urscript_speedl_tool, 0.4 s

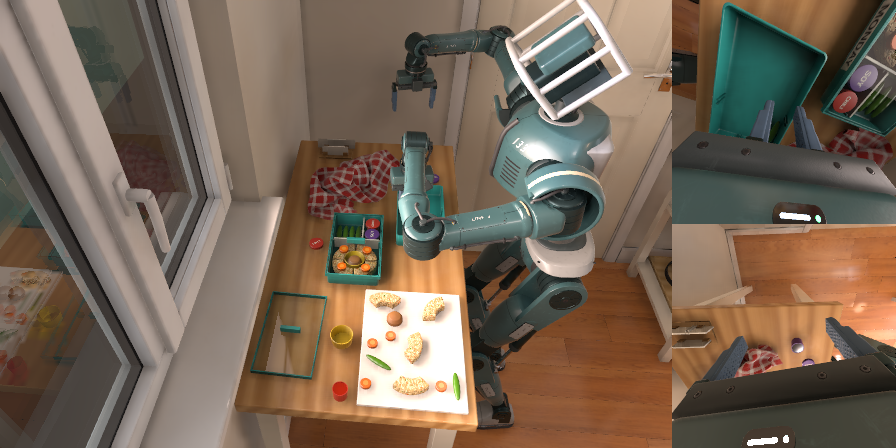R 225 946 1523, 1 100 1, 100 -1 10, 110. L 177 1014 1117, -1 100 0, -100 -1 -7, 29. Base. Camera 1099, -2 70 72, 100 3 0

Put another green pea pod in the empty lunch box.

speedl(in_tool([0.000, 0.000, 0.000, 0.00, 0.00, 0.00]), a=5) # right
rq_move(0) # right
speedl(in_tool([0.271, 0.090, 0.002, 0.00, -0.02, -0.52]), a=5) # left
rq_move(188) # left
set_base([0.000, 0.000, 0.000])
